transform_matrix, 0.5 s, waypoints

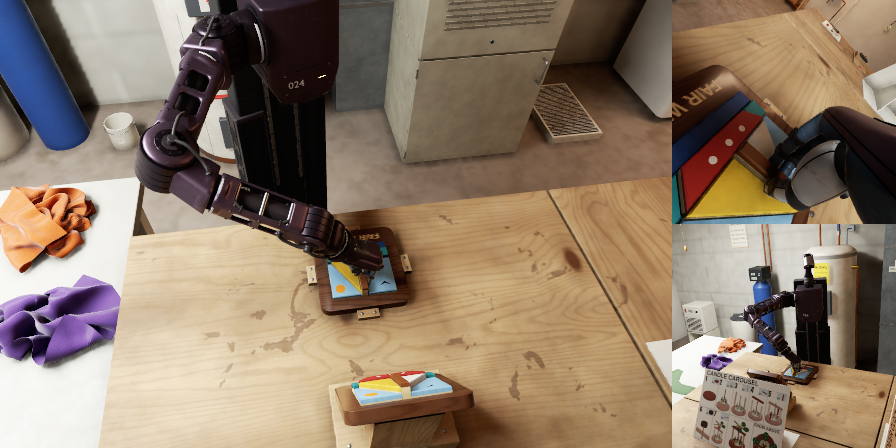R 490 -70 48, 0 0 -100, 31 95 0, 7, tips 13 28 104, 19 48 105, 5 48 106, -8 35 47, -18 35 43. Base. Camera 943 -378 874, -55 30 -78, 48 88 0
matrix: -0.950 0.313 0.002 0.490 0.313 0.950 0.002 -0.070 -0.001 0.002 -1.000 0.048; gripper: 0.007; thumb: 0.013 0.028 0.104; index: 0.019 0.048 0.105; middle: 0.005 0.048 0.106; ring: -0.008 0.035 0.047; little: -0.018 0.035 0.043
base: 0.000 0.000 0.000

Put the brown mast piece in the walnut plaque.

matrix: -0.947 0.320 0.002 0.490 0.320 0.947 0.002 -0.070 -0.002 0.002 -1.000 0.058; gripper: 0.017; thumb: 0.013 0.024 0.105; index: 0.020 0.053 0.106; middle: 0.006 0.052 0.106; ring: -0.008 0.035 0.048
base: -0.001 0.000 0.000
